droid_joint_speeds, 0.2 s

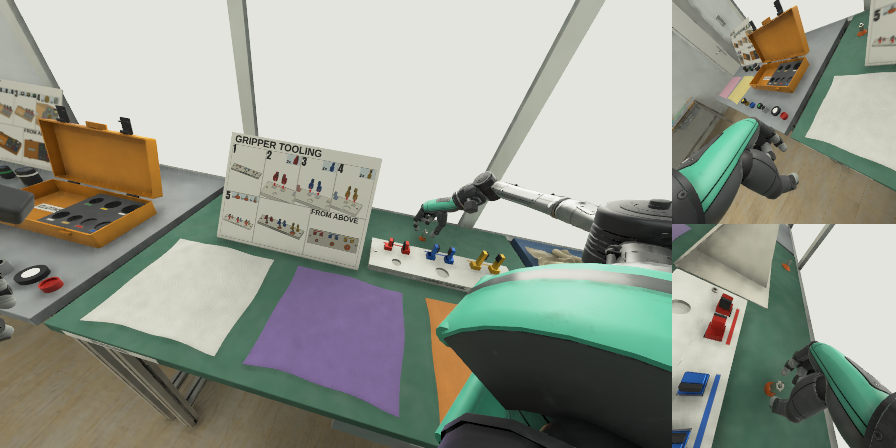R joints 78 98 -87 61 136 -56 -68, 376 -696 854, -1 -2 -100, 97 25 -1, 21, tips 15 22 125, 15 72 126, 7 43 74, -10 40 66, -21 39 59. L joints 66 38 -44 122 41 -107 58, 501 131 986, -1 0 -100, -100 -8 1, 22, tips 15 -21 125, 15 -72 126, 7 -43 74, -10 -40 66, -21 -39 60. Torso joints 210. Base. Head -40 29. Camera 144 -59 1274, 58 -57 -58, -64 -76 11

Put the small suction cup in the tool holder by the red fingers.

[-0.03, -0.04, -0.07, -0.05, 0.10, 0.05, -0.09, 0.78, 0.000, 0.000, 0.000, 0.000, 0.000, 0.000, 0.000, 0.000, 0.000, 0.000, 0.000, 0.000, 0.000, 0.000, 0.000, 0.00, 0.00, 0.00, 0.00, 0.00, 0.00, 0.00, 0.78, 0.000, 0.000, 0.000, 0.000, 0.000, 0.000, 0.000, 0.000, 0.000, 0.000, 0.000, 0.000, 0.000, 0.000, 0.000, 0.000, 0.000, 0.000, 0.00, 0.00, 0.00]
